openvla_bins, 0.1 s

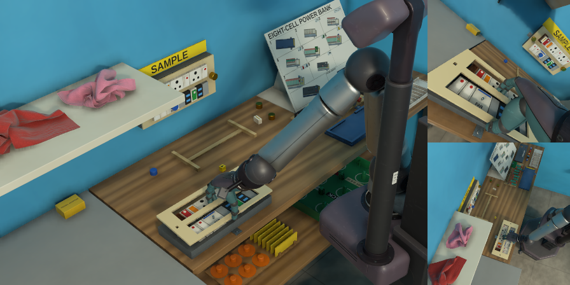R 26 177 1636, -1 77 63, -67 -47 57, 73, tips 15 2 125, 24 90 126, 7 90 125, -10 43 56, -22 42 51. Base. Camera 1148, -5 -82 -57

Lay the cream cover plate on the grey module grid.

128 129 129 130 127 130 155 128 128 128 128 128 128 128 128 128 128 128 128 128 128 128 128 128 128
